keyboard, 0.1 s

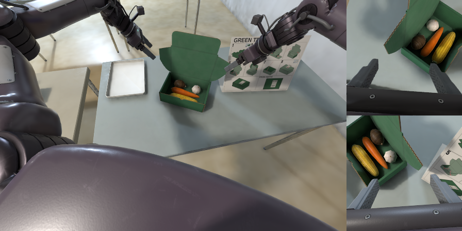R 273 378 479, -31 87 39, 78 1 62, 90. L -112 398 604, 57 81 14, 25 0 -97, 90. Base. Camera 1440, 0 87 50, 100 0 0

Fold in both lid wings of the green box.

R> a1 f2 w1 L> d1 f2
